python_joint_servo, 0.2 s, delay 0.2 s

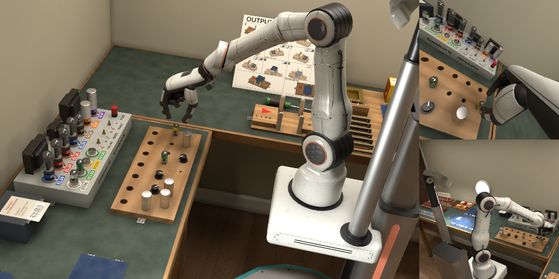R joints 34 8 122 46 27 -81, 557 -224 99, 3 1 -100, 100 -7 3, 20, tips 22 37 176, 22 96 178, 9 62 105, -14 57 94, -30 55 85. Torso joints 516. Base. Camera 232 1339 1152, 10 -81 -58, -98 -19 9
arm.servo_j([0.590, 0.138, 2.136, 0.796, 0.477, -1.410])
arm.gripper.move(0.020)
arm.move_thumb(0.022, 0.037, 0.176)
arm.move_index(0.022, 0.096, 0.178)
arm.move_middle(0.009, 0.062, 0.105)
arm.move_ring(-0.014, 0.057, 0.094)
arm.move_little(-0.030, 0.055, 0.085)
torso.move(0.516)
base.move(0.000, 0.000, 0.000)

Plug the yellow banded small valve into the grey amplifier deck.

arm.servo_j([0.589, 0.141, 2.137, 0.789, 0.469, -1.405])
arm.move_thumb(0.021, 0.038, 0.176)
arm.move_index(0.022, 0.095, 0.178)
base.move(0.000, 0.000, -0.001)
